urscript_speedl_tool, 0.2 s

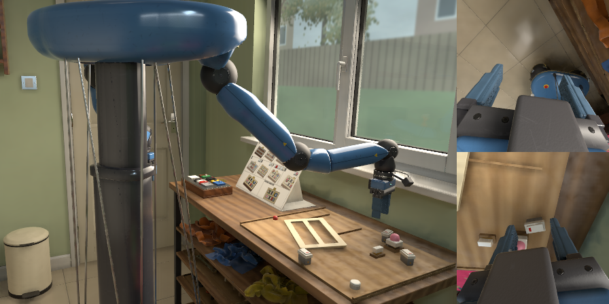R 543 441 1258, 0 100 0, 71 0 70, 55. L -404 471 1796, 0 100 0, 94 0 -35, 94. Base. Camera 548, 0 18 98, 100 -2 0

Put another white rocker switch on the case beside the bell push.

speedl(in_tool([-0.097, 0.005, 0.022, 0.01, 0.00, -0.03]), a=5) # right
rq_move(105) # right
speedl(in_tool([0.000, 0.000, 0.000, 0.00, 0.00, 0.00]), a=5) # left
rq_move(0) # left
set_base([0.000, 0.000, 0.00])
